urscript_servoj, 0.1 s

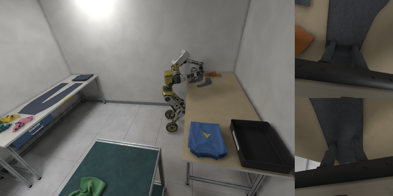R joints 95 -16 -101 76 -81 79 -113, 344 164 815, -1 0 -100, 40 -92 0, 40. L joints 102 51 -114 78 -80 77 -79, 514 343 815, 0 0 -100, -97 23 0, 40. Torso joints 299. Base. Camera -172 -1970 1913, -11 84 -54, 99 5 -13
servoj([1.6650, -0.2835, -1.7664, 1.3238, -1.4209, 1.3772, -1.9700]) # right
rq_move(162) # right
servoj([1.7731, 0.8865, -1.9928, 1.3621, -1.3904, 1.3440, -1.3718]) # left
rq_move(161) # left
set_torso([0.299])
set_base([0.000, 0.000, 0.0000])

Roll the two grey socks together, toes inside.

servoj([1.6635, -0.2838, -1.7680, 1.3235, -1.4221, 1.3758, -1.9699]) # right
rq_move(176) # right
rq_move(175) # left
